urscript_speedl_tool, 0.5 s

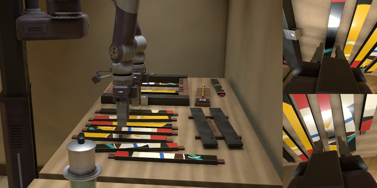R -58 388 1095, 0 100 0, -10 0 -100, 51. L -20 403 1357, 0 100 0, -11 0 -99, 42. Base. Camera 456, 0 26 96, 100 0 0

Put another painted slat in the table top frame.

speedl(in_tool([0.000, 0.000, 0.000, 0.00, 0.00, 0.00]), a=5) # right
rq_move(118) # right
speedl(in_tool([0.000, -0.002, 0.069, 0.00, 0.00, 0.00]), a=5) # left
rq_move(141) # left
set_base([0.000, 0.000, 0.000])
